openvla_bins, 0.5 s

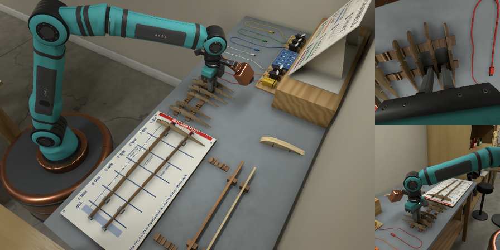R 105 -164 1155, 4 63 77, 55 -66 51, 20. Camera 823, -4 -63 -77

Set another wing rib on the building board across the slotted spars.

128 128 129 128 129 127 0
